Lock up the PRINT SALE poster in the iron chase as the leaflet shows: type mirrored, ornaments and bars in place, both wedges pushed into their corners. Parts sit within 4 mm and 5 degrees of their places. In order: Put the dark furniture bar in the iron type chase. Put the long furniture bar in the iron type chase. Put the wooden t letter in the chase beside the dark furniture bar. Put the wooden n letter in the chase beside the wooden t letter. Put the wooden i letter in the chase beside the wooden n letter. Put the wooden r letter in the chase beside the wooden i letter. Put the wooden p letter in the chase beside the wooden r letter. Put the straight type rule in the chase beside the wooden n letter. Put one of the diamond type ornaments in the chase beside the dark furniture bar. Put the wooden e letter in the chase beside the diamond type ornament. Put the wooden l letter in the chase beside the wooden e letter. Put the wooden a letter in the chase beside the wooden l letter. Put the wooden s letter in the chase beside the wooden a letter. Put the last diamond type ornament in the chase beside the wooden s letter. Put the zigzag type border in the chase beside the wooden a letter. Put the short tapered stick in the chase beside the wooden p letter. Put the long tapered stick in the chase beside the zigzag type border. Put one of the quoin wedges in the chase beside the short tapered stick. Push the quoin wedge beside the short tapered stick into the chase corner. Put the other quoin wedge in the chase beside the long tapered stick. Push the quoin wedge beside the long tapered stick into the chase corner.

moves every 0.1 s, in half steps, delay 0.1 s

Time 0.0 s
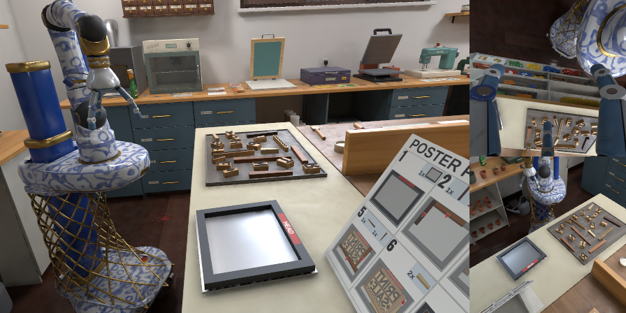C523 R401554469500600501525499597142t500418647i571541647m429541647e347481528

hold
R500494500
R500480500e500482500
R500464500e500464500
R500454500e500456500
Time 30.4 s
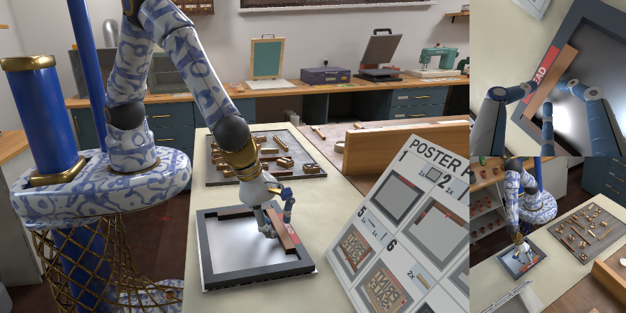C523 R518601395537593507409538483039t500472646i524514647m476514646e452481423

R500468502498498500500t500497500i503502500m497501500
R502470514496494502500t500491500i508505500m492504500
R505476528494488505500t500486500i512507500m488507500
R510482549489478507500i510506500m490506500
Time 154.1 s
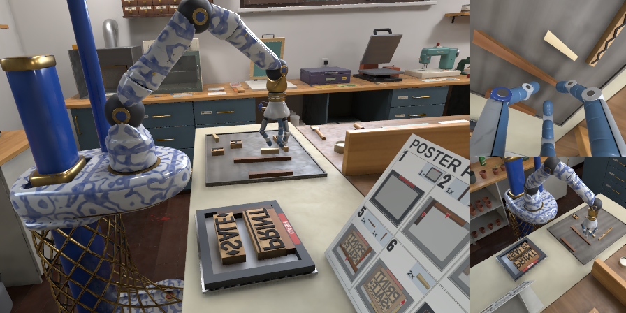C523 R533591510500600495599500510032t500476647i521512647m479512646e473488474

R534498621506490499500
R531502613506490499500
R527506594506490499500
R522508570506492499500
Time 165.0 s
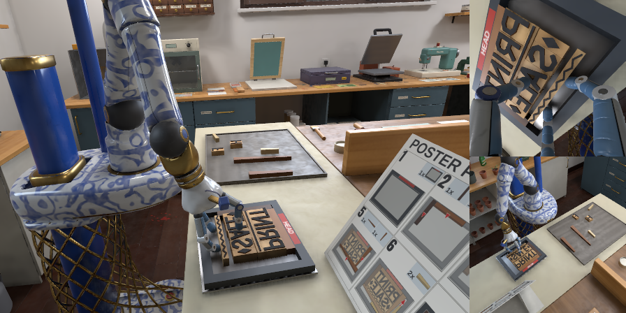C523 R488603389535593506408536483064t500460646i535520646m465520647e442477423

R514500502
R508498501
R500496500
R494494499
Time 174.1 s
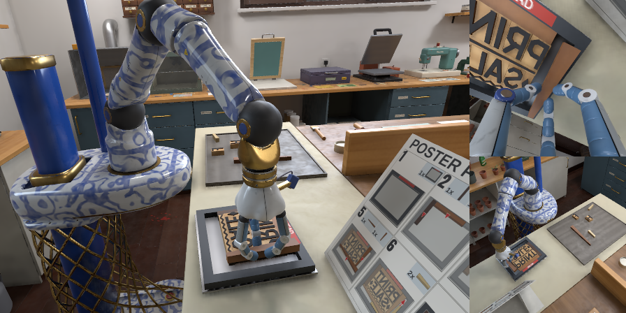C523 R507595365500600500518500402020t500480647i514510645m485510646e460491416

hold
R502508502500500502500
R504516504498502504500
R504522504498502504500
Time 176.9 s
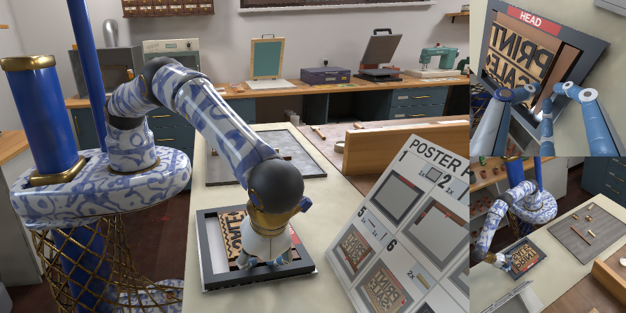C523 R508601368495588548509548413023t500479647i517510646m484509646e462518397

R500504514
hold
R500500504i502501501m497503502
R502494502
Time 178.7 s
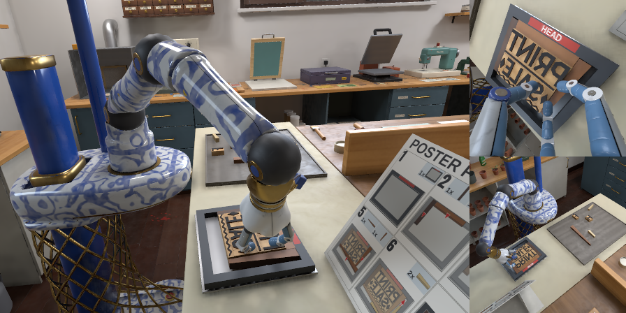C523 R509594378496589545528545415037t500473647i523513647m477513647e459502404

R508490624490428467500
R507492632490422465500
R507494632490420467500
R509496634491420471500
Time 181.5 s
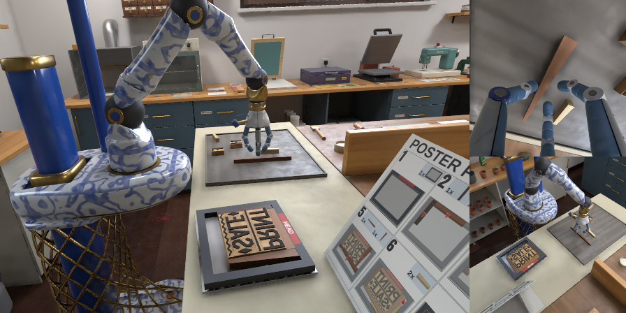C523 R514599503500600500502500600037t500473647i523513647m477513647e471484458

R500524500t500504500i497498500m502499500
R498518500t500506500i495497500m504497500
R500512500t500506500
R500506500t500506500i495497500m504497500
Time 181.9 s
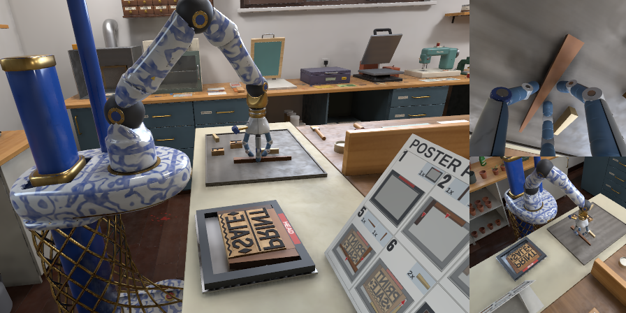C523 R514604503500600500502500600030t500477647i520512647m479512647e473486459

Ri496497500m505498500
Rt500502499i499499499m501500499
Rt500504498i496497498m504498498
Rm502498499
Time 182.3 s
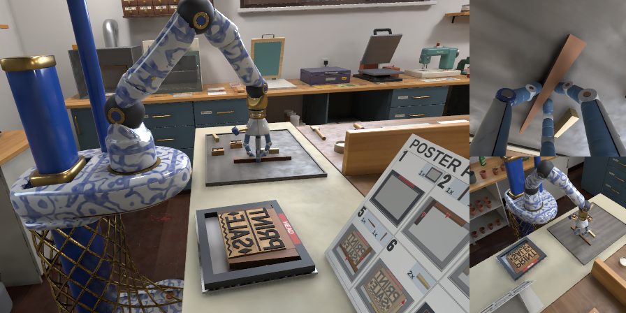C523 R514604503500600500502500600024t500480647i517510647m483511646e473486459

Rt500505498i496497498m503497499
Rm502497499
hold
R500498500
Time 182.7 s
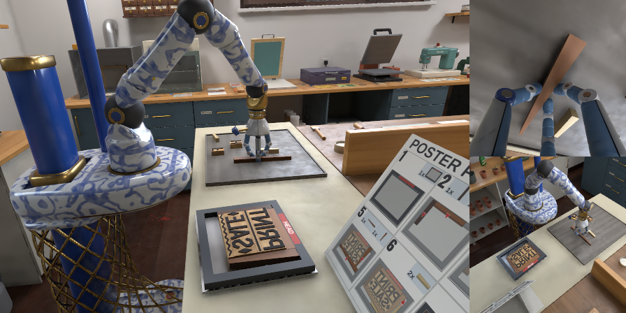C523 R514604503500600500502500600021t500481647i515510646m484510646e473486459

R500488500
R500478500i499497499m501497499
R500466500
R500460496500502500500i498497499m502498499e482484486
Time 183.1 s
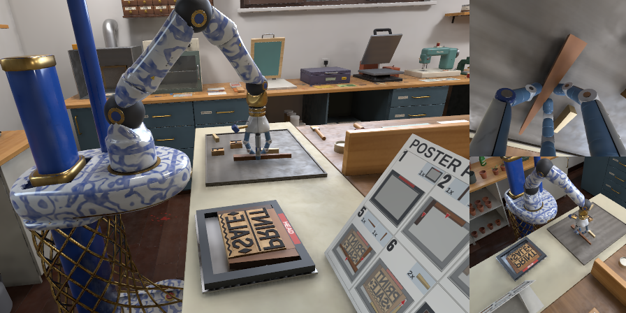C523 R514600503500600500502500600021t500481647i515510646m484510646e471484458

R497466488500512500500
R493476477500524500500
R489484459500544500500
R483488441500562500500
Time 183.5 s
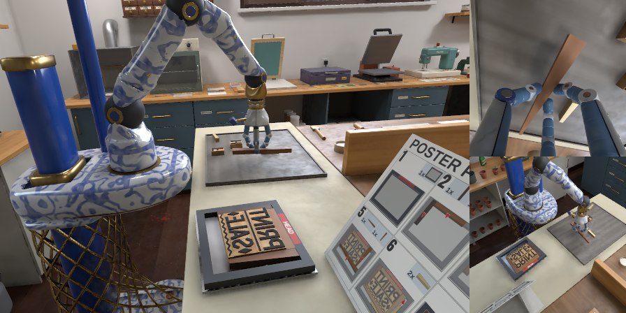C523 R512594498500600500521500598021t500481647i515510646m484510646e465479456

R479490424500582502500
R474492410500598502500
R473496404500604500500
R473498402500606500500
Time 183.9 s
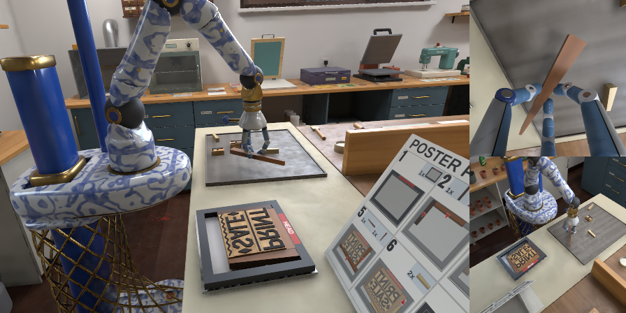C523 R507593480500600500578499563021t500481647i515510646m484510646e455473454

R473498402498606502500
R473496402498604502500
R473496402498604500500
R471498403500604500500
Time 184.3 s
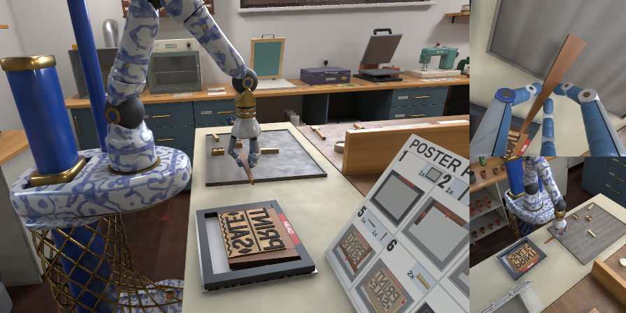C523 R502592459500600500599500489021t500481647i515510646m484510646e447470452

R471498403500604500500
R473498402498606500500
R473498404498606500500
R473498404498604500500
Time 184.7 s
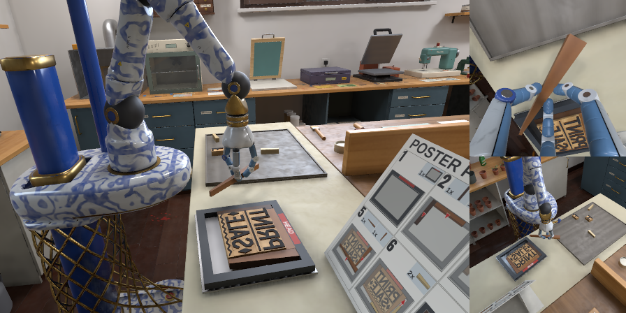C523 R496592438500600501562500421021t500481647i515510646m484510646e443469450

R473498402498604500500
R471498403498606500500e497504476
R471498403498606500500
R471498403498604500500
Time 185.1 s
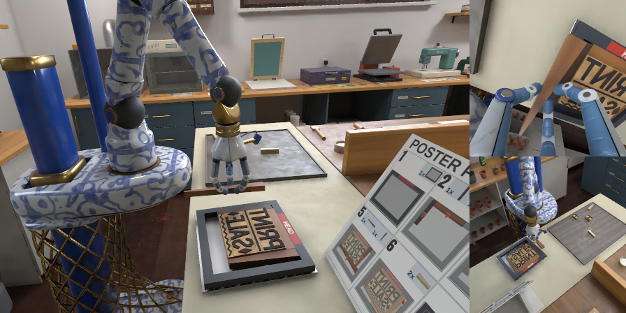C523 R490592417500600500488500401021t500481647i515510646m484510646e443469445

R473498404498604500500
R473498404498604500500
R474500408498600500500
R476502414498594500500
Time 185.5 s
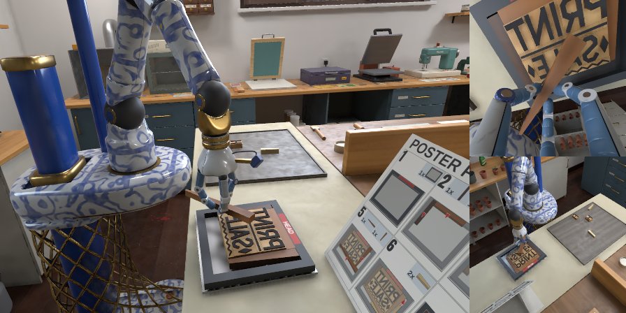C523 R484592397500600500422500437021t500481647i515510646m484510646e446472439

R480504430498578500500
R484508445498558500500
R490514465498538500500
R494516481498520500500m501497499
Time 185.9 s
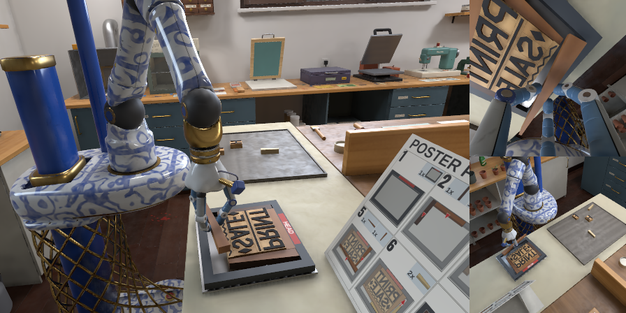C523 R481594384500600500402500479021t500481647i515510646m484510646e450475435

R499510492498508500500
hold
hold
Rm502498499
hold
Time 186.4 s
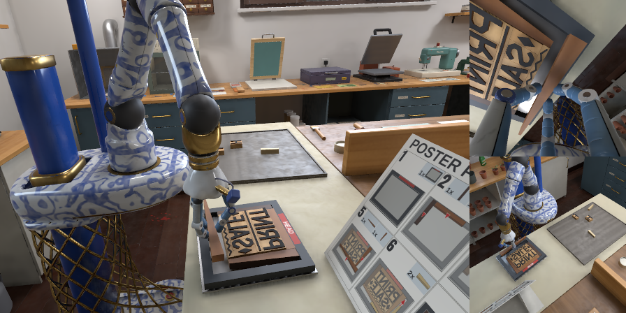C523 R481595383500600500402500482021t500481647i515510646m484510646e451476434

R502506502504500500500
R502516502510500501500
R502520500510500501500
R502520500506500501500
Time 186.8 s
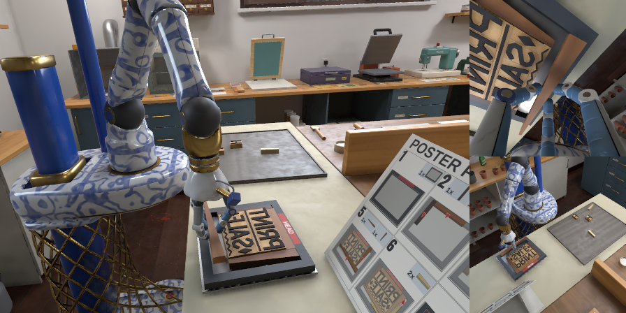C523 R481597384499600504402500482021t500481647i515510646m484510646e453478431

R502514500
R500510500502500500500
R500506496
R499502492
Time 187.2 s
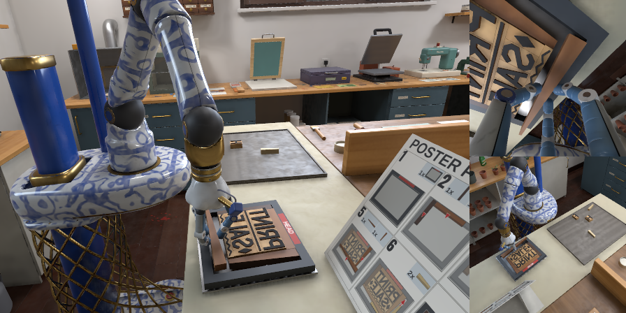C523 R481600384499600506402500482021t500481647i515510646m484510646e455480429

R499502492498500500500
R499502492496500498500
R500502496494500499500
R500504500494500499500
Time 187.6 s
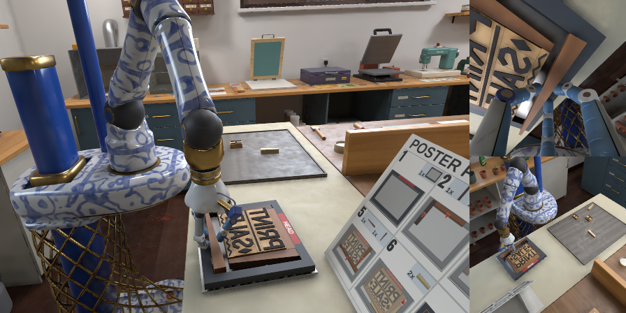C523 R481601382499600505402500482020t500481647i514510646m484510646e455480429

R500504502
Rt500503499i499498499
Rt500501500i499499500m500499500
Rt500499500i501500500m499500500
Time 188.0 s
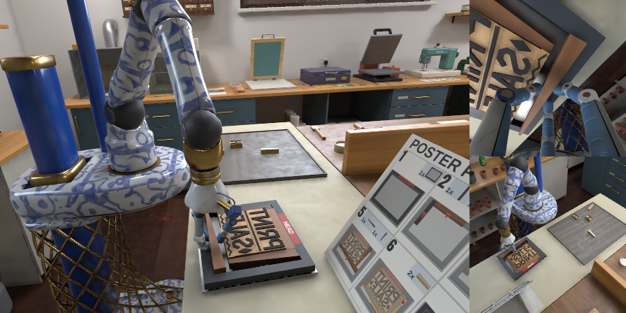C523 R481601382500600502402500482020t500481647i515510646m485510646e455480429

Rm499501500
Ri501500500
hold
hold
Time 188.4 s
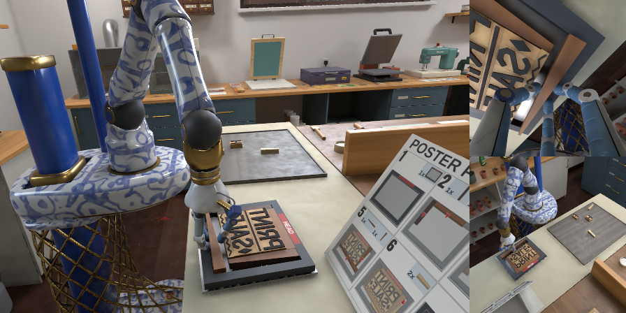C523 R481601382500600502402500482023t500479647i515510646m484511646e455480429

hold
R498498500500502482500i501500500
R494498503502506466500m499500501
R489496507505508453500i502500501
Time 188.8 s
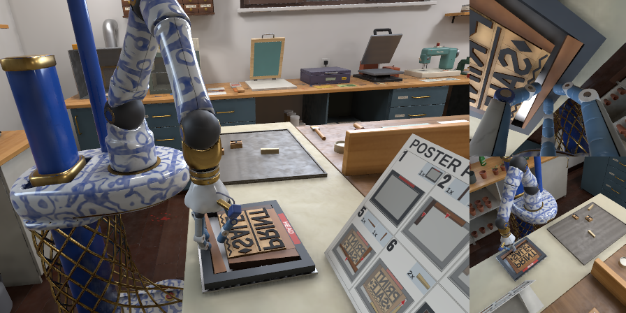C523 R482601382508600502402508483023t500479647i516510646m484511646e449478427

R489496513506508447500m499500501e396482455
R488498517506508449500m498500501
R490500519505506457500i501501500
R499500512503504473500
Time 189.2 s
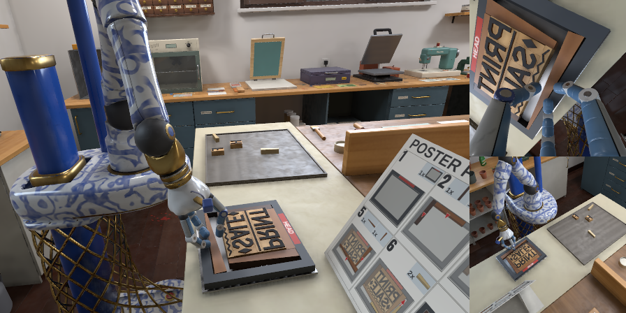C523 R480601385541591504410542490024t500480647i518509647m483510646e430475419

R507500505
R514502502502500496500m498501500
R519504504
R518504502
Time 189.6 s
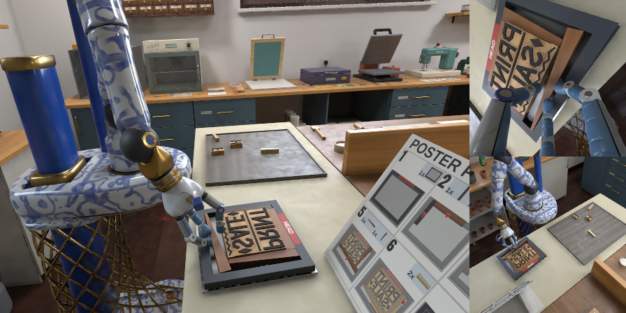C523 R482601386549587505413549491024t500480647i518510646m483510646e428476417

R516504502
R512502501m498502502
R508502501
R504498502m498502502
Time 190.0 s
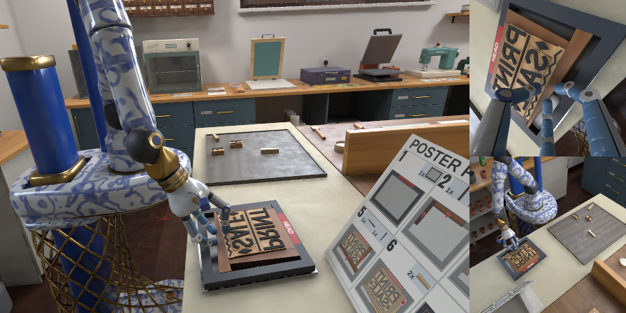C523 R485601386549587505413549491025t500480647i517511646m482510646e430476417

R500494500
R500494500
Rm499500500
Rm501499499
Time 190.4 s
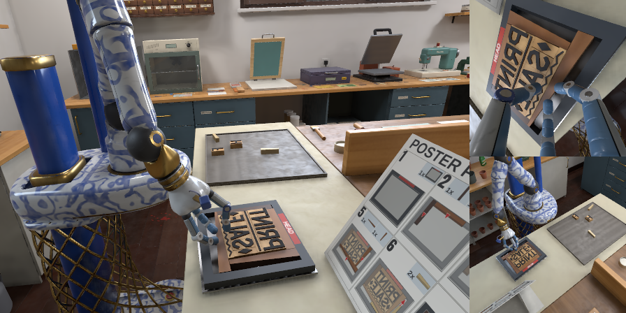C523 R485600386549587505413549491026t500480647i518511646m481512647e429476418

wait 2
R498496500
R498490500
R500486500
R502482502t500497500i502501500m498501500
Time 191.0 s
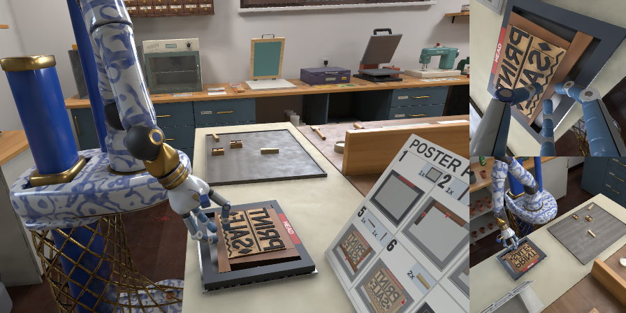C523 R484598386549587505413549491025t500480647i518511646m482511647e429475420

R506482513494494503500t500491500i507504500m493504500
R512482531488484503500t500486500i512507500m489506500
R520482554482472504500t500483500i515508500m485508500
R530484573477462507500t500483500i516509500m484509500
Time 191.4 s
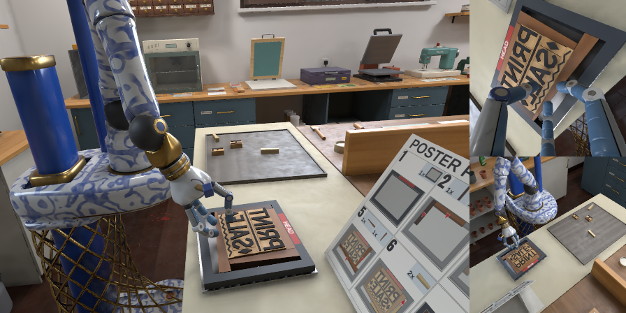C523 R486595391547588503414547482045t500469647i526515646m474515647e429471427

R551486593467448512500t500483500i516509500m484510500
R566490605461438514500t500486500i514508500m486508500
R566492607465440514500
R560494602469444514500
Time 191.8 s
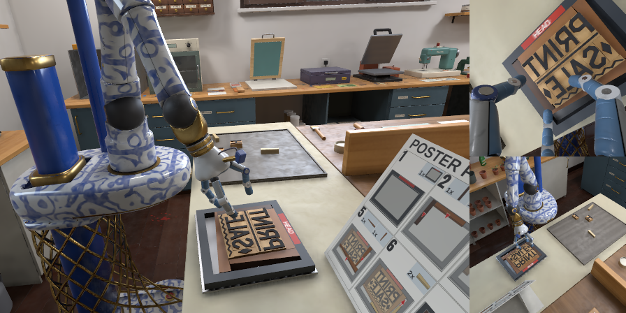C523 R497592411539592498426530440085t500449647i544525647m456525647e435468440

R550496603473446513500
R539496610475446513500
R527494618474444515500
R517494629474440519500e508500570
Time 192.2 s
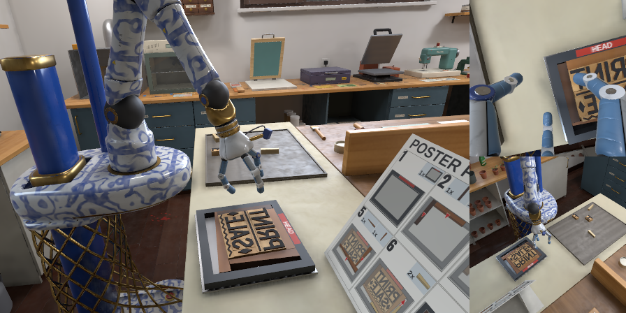C523 R506592434531595493455509411091t500447647i547527647m453527647e440467456

R515496635474436521500e509504559
R523496634474432521500e522508554
R533496633474430523500e536514552
R541496630477430525500
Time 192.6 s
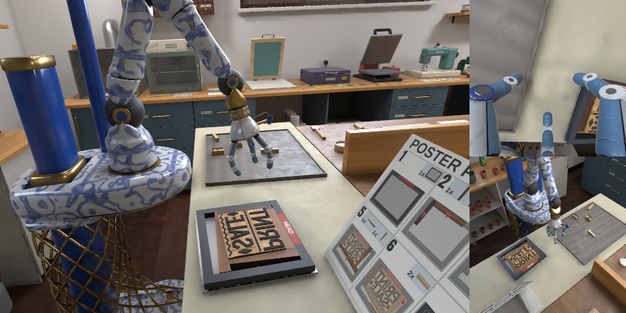C523 R510591461522597487502486401091t500447647i547527647m453527647e445469468

R543496630479432527500
R543496630483432528500
R542498626485432528500
R542500620487434528500
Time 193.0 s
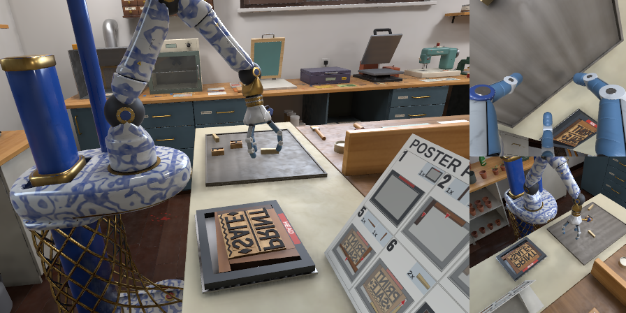C523 R518590489510597480553477418091t500447647i547527647m453527647e457477479

R538502608489442525500
R532506587492454521500
R523510564496466515500
R512514539499478508500
